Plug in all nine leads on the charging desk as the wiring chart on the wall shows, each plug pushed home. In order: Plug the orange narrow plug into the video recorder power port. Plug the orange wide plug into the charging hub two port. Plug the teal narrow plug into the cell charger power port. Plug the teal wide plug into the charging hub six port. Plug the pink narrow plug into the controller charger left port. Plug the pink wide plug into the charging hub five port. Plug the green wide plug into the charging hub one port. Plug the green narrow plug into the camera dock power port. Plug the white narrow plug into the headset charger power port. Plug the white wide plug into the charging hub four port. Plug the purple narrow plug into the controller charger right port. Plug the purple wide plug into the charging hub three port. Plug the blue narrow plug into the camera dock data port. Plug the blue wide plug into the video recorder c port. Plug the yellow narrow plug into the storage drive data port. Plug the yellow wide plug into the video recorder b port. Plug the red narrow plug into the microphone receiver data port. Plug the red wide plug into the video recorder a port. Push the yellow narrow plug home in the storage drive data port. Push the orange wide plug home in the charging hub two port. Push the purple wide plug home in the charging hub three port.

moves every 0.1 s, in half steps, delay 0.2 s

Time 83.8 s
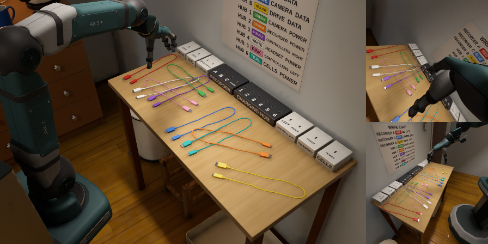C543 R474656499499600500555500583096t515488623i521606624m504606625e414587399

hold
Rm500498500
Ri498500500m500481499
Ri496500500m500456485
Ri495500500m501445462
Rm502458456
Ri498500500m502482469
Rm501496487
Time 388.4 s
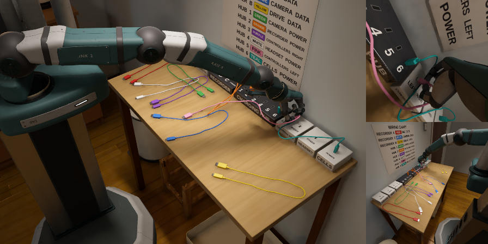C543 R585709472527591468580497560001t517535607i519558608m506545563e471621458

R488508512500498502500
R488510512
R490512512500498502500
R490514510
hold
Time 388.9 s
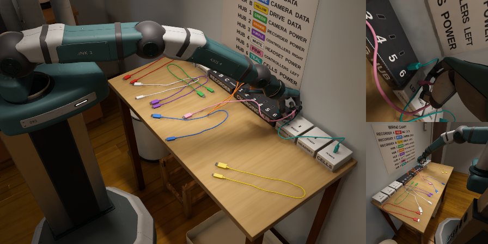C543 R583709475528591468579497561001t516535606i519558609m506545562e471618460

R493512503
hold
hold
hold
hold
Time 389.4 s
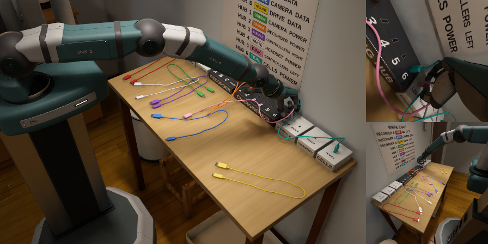C543 R582709476528591468579497561001t516535606i519558609m506545562e471617460

R496510497
hold
R496514497
R496518497
R496522497
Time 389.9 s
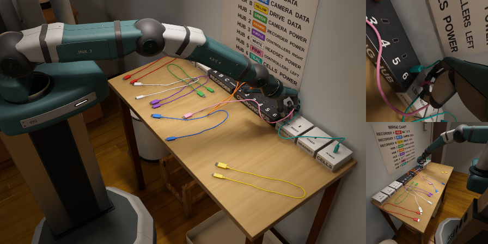C543 R582709476528591468579497561001t516535606i519558609m506545562e471617460

R494524497
R494528497
R494530497
hold
hold
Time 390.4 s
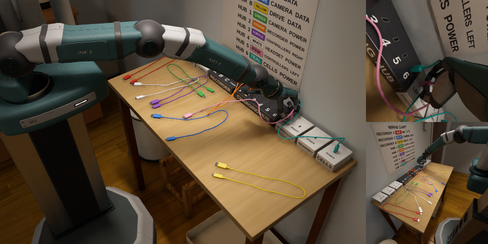C543 R582710476528591468579497561002t515535606i519558608m506545562e471619460

hold
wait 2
R496512499
R500502500
R500500500
hold
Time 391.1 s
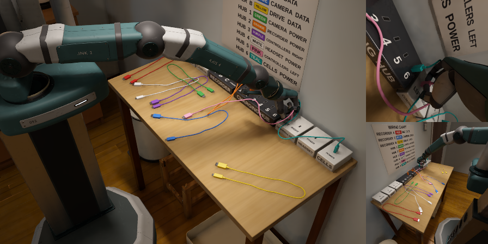C543 R582710476528591468579497561002t515535606i519558609m506545562e471619460

hold
hold
R498500502t504515492i502486491m500500502
R497498506t503505496i501496495m500499506
R494494511500498500500t502495500i499506498m500497509
R489488514t501491500i498510499m500498509
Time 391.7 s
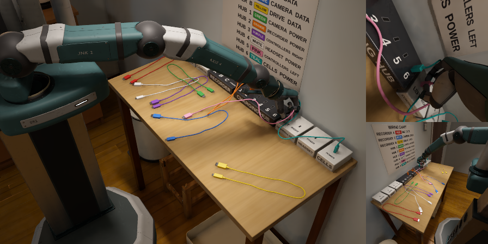C543 R582710476527591468579498561001t516535606i519558609m506545564e471619460

R491472515500498500500t500492500i497511501m500500509
R494458511t500494501i498505501m500501504
R495444507500498500500
R491436502i500499500
R468436484498500500500
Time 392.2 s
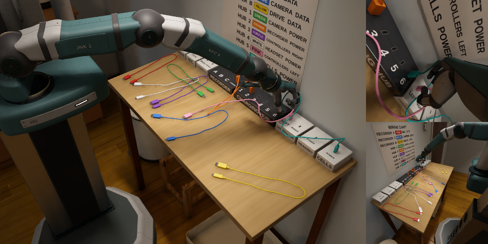C543 R580702479528591469578498563014t517526606i517568608m506543574e471608461

R440452462498502500500
R422474449498504500500
R416496450
R409510465496500499500
R405514488496496499500
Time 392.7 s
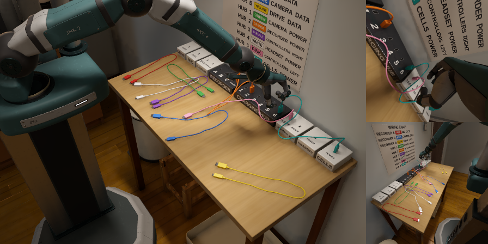C543 R565692471529590467579497562015t517526607i517568608m506543574e465584458

R407514517496490501500
R411516540496486501500
R415516551496484499500
R416514558498484500500
R418512558498484500500
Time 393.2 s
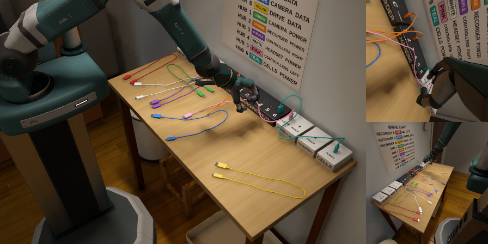C543 R541695476533588467572499569015t517526607i517568608m506543574e459573461

R420514560498482500500
R420514560498482500500
R418514560498480500500
R418512560498480500500
R422512557498480500500
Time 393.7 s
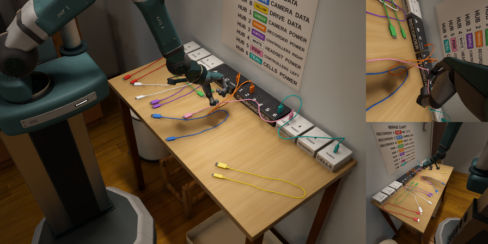C543 R519699492539587471560499580015t517526607i517568608m506543574e454569471

R450508538
R483504515500496500500
hold
R500500502
R498498502500500500500
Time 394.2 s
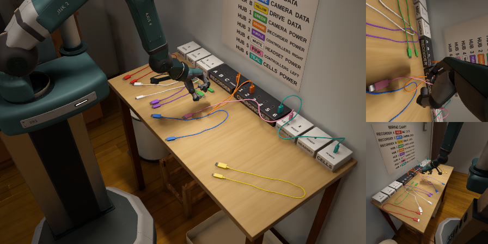C543 R509700499543587474552500585015t517526607i517568608m506543574e451569476

hold
R500500500 B500500503
B500500511
B500500518
B500500514
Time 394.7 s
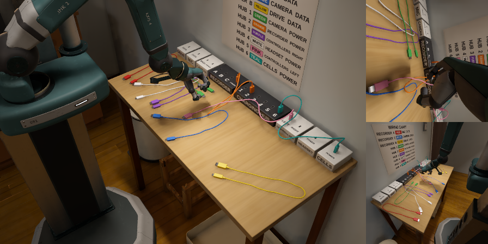C543 R508700501543587475551500586015t517526607i517568608m506543574e451568477

B504500505
B512500500
B522500499
B532500500
B542500500
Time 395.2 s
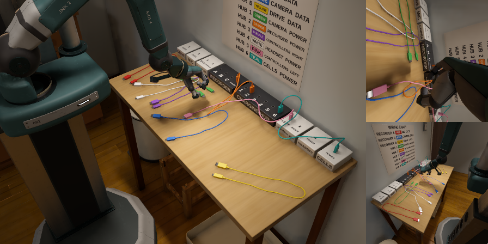C543 R510700501544587476549500587015t517526607i517568608m506543574e453568475

B551500500
B558500499
B563500500
B567500500
B569500500
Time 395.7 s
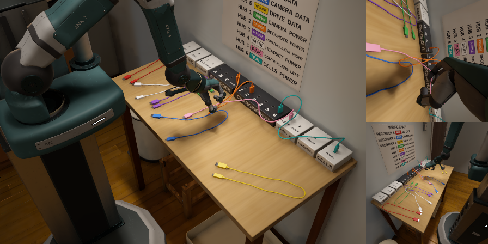C543 R525700478543587476549500587015t517526607i517568608m506543574e468568452

B568500500
B567500500
B564500500
B558500500
B551500500
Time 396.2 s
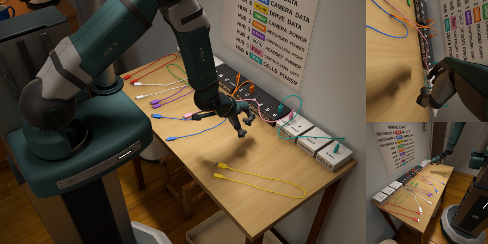C543 R546700448543587476549500587015t517526607i517568608m506543574e489568422

B544500500
B535500500
B524500500
B513500500
B504500502
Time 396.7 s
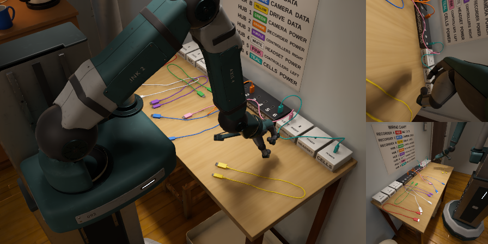C543 R558700430543587476549500587015t517526607i517568608m506543574e501568404

B500500511
B500500524
R500500500 B500500539
R500500500 B500500550
B500500560
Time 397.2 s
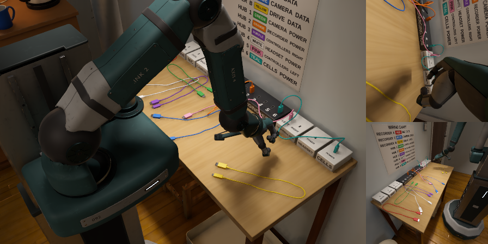C543 R555700437545587479543500590015t517526607i517568608m506543574e500569408

R499500502 B500500568
B500500574
R497500501 B500500577
B500500576
B500500573
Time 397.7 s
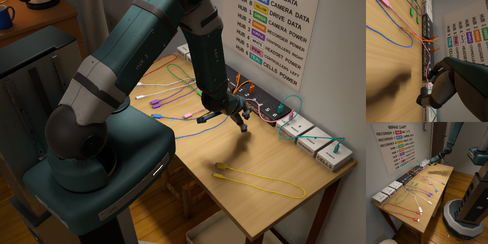C543 R537701467549587491519500598015t517526607i517568608m506543574e491569425

B500500568
B500500561
B500500551
B500500539
R501500499 B500500526
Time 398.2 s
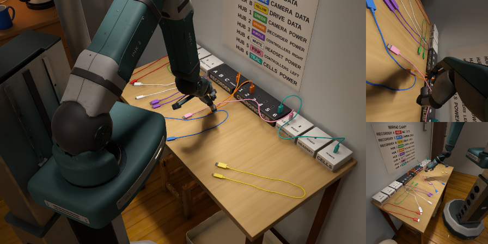C543 R514700490550587503495500600015t517526607i517568608m506543574e480569438

B500500512
R501500499
hold
hold
hold
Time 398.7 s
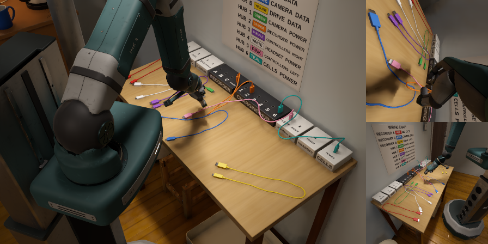C543 R509701494550587505490500600015t517526607i517568608m506543574e477569440

R461522495500492500500
R428544493500486500500
R441554495500488500500
R472550499500494500500
R489532500
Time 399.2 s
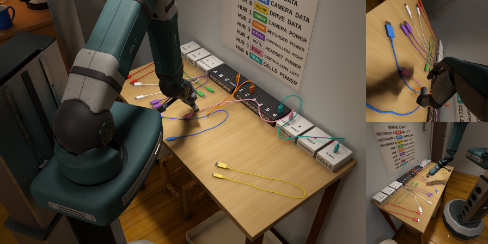C543 R499708493549587508484500599015t517526607i517568608m506543574e475574445

hold
hold
hold
R497524511502490490500t499496500i499505500
R492546521505482482500
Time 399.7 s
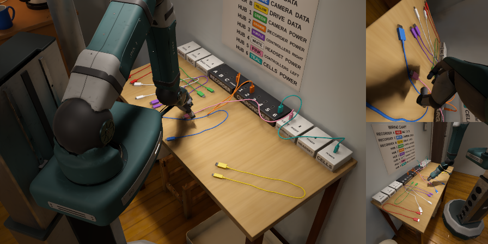C543 R498712493549587509483500599015t517526607i517568608m506543574e475577447

R492546518502484485500
R497534508502492493500i500501500
R499522501
R497514500
R499506501
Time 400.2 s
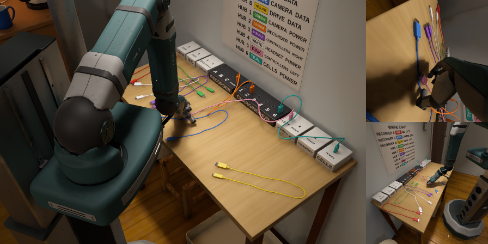C543 R497722497556581515473500596021t516522607i517573608m506543574e475589452

hold
Rt501499500
hold
Rt502505500i501496501
R500506497t501505500
R500506497i500495500
Ri501495500
Rt501502500i501495500
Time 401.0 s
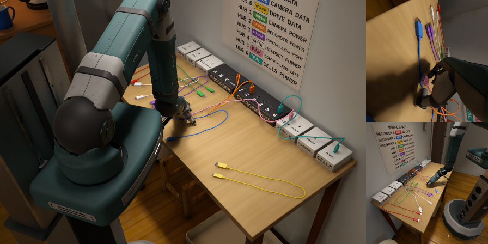C543 R497722497556581516473499596017t517525606i517570608m506543574e475589453

Ri501495500
Rt500497500i500495500
hold
R502506496499502501500i500496500
R503506494497510511500t500501500i500499500
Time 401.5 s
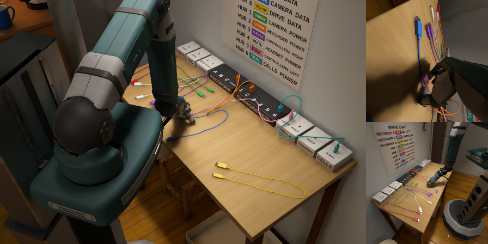C543 R497722497556581516473499596013t517526606i518565607m506543574e475589453

R503506494493518522500t501504499i501498499m500500498
R504506496493524528500t501506499i501496499m500500497
R503504497495526527500t501505499m500500497
R502504496497526527500t501504500i500496500m500500497
R500504497499528525500t501504500i500497500m500500497
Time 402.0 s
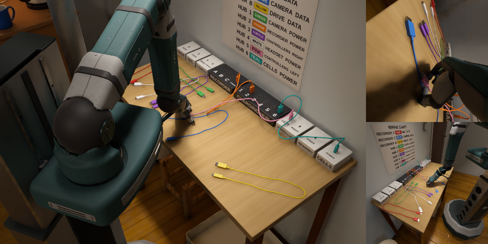C543 R497722497544589506487499599009t517528605i518562606m506543572e475587451

R502504496499528525500i500497500m500500497
R503504497500528524500t502504499i501496500m500500497
R503504497500530524500t502504499m500500497
R503504497503530524500i500495500m500500497
R503504497505530523500t501504499m500500497
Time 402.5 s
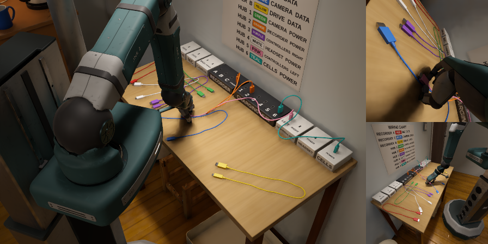C543 R496723496523597498512499599005t517532605i519560606m506543567e476585450

R503504497506530521500t501504499i501495499
R503506497506530521500t501505498m500501498
R502506496508532520500i501494498
R502506496508532520500m500501499
R502504496509530519500
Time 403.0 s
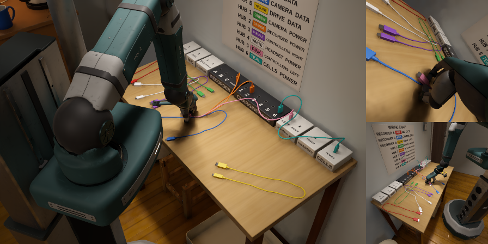C543 R496723496503600499539499592004t517533606i519560607m506544564e478585450

R502504496512530519500
R502506496512532519500
R502504496512530519500
R502504496515530519500
R500504497516530518500
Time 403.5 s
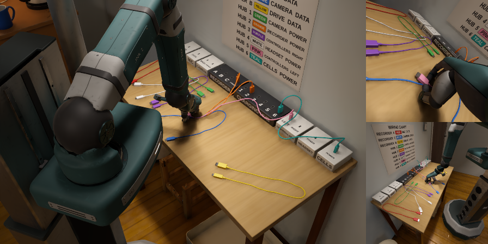C543 R495723496487599511563499578004t518533605i518560607m506545563e479586449

R499506496519530518500
R499506496519528518500
R500506497521526516500
R500506497522526515500
R500506497523526517500
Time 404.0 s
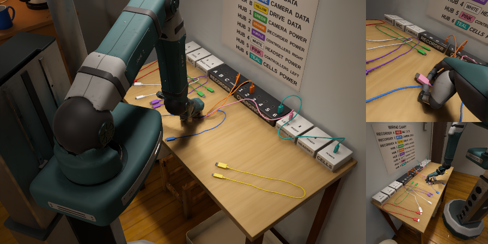C543 R495723497477592532581499559004t518533606i518560607m506545563e480589450

R497506497525524515500
R497506497526522514500
R497506497529520514500
R497506497529520514500
R499508499531518513500
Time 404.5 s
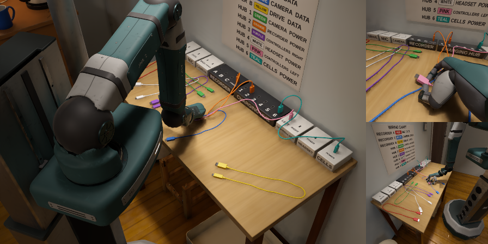C543 R495723497475579557591499541004t518533606i518560607m506545563e482596452

R499508499529516511500
R499506499518510508500
R499506499507504505500
hold
hold
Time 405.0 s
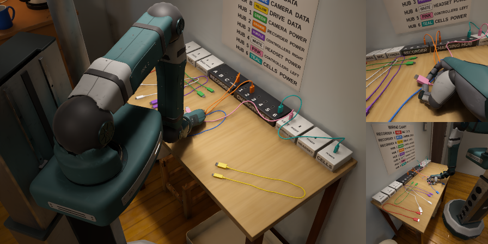C543 R495722498477562575596499529004t518533606i518560608m506545563e482604453

hold
hold
hold
hold
R497506497
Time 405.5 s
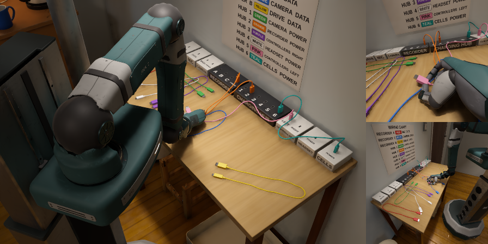C543 R495722498478562575596499529004t518533606i518560608m506544562e482604453

hold
Rt500505498
R497506500492496500500t500503499i501496498m500500502
R497504500479490495500t499500500i500500499m500500504
R497504500471486492500t499497500i499504500m500499509
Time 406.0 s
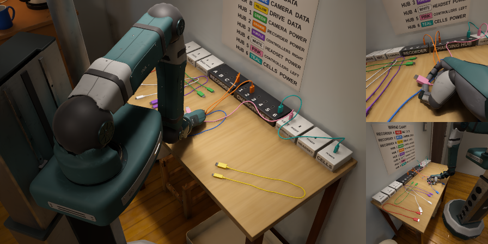C543 R495722498478563575595499530003t518533606i518559608m506544562e483603453

R497504500469484490500t499496501i499505501m500500506
R497502500471482489500i499505501m500500506
R497502500472480490500t498497502m500501503
R495504507480486494500t498497501i499504502m500500502
R494506514492492497500t497497501m500500502
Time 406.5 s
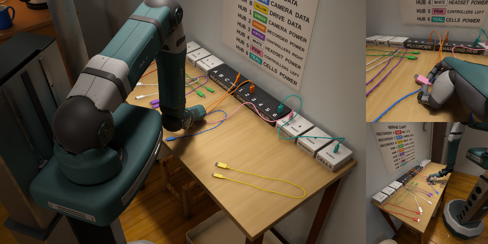C543 R495723497476581553590499543007t519531606i518563607m506544571e481593451

R494506511
Rt499497501
Rt500501501i500499500
Rt501503500i501496499m500500497
Rt501505499i501495498
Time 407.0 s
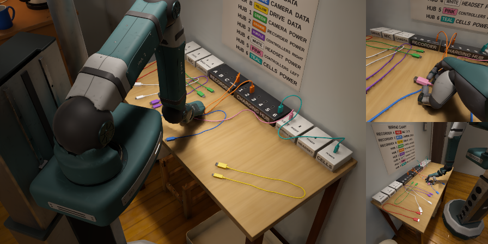C543 R494723499475585547588500548010t517529605i518565607m506544574e480592451

R499506501i501495498m500500497
Rt500504499i500496499m500500497
Rm500500497
Rt500504500m500500497
Ri500496499m500500497
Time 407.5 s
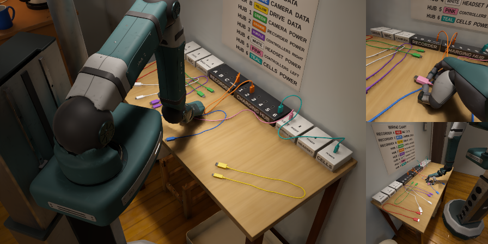C543 R494723499475585547588500548005t518532605i518562606m506544569e480592451

Rt500504499m500500497
R500506500507506505500t500505499m500500497
R499506499519514509500
R499506499525518512500i501496499m500501498
R499506499529518514500
